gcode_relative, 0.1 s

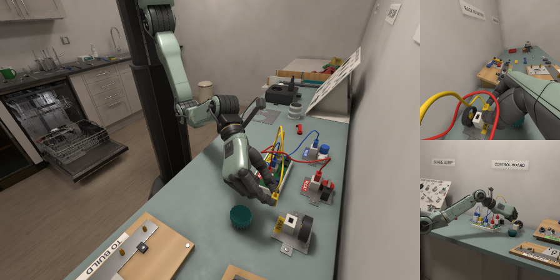R 824 -73 99, 67 32 -67, 44 -90 2, 5, tips 21 39 148, 21 73 150, 8 54 76, -13 52 67. Base. Camera 1008 -336 459, -72 42 -56, 54 84 -6

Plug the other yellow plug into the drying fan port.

G91 G1 X2.1 Y1.0 Z-3.0 A0.4 B-0.6 C-0.2 S0.0
